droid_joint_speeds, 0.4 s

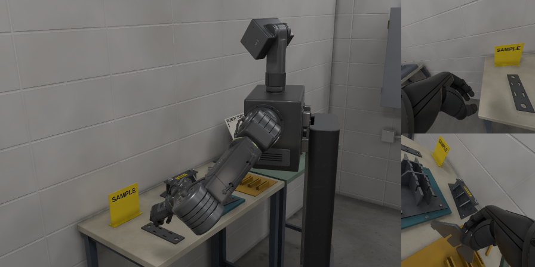R joints -45 42 41 94 81 -46 -41, 286 -562 137, 5 -1 -100, 100 5 5, 1, tips 13 30 104, 20 45 105, 5 43 106, -9 36 47, -18 35 43. L joints 39 65 -81 132 8 -53 108, 401 152 190, 7 -44 -89, -98 -19 1, 14, tips 13 -26 104, 20 -52 105, 5 -52 105, -9 -33 56, -18 -33 50. Torso joints 936. Base. Camera -82 1283 870, 28 -92 -29, -96 -28 -3

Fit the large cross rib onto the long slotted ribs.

[0.07, 0.12, -0.10, 0.07, 0.28, -0.27, -0.54, 1.00, -0.005, 0.001, 0.000, 0.000, 0.000, 0.000, 0.000, 0.000, 0.000, 0.000, 0.000, 0.000, 0.000, 0.000, 0.000, 0.00, 0.00, 0.00, 0.00, 0.00, 0.00, 0.00, 0.82, 0.000, 0.000, 0.000, 0.000, 0.000, 0.000, 0.000, 0.000, 0.000, 0.000, 0.000, 0.000, 0.000, 0.000, 0.000, 0.000, 0.000, 0.000, 0.000]
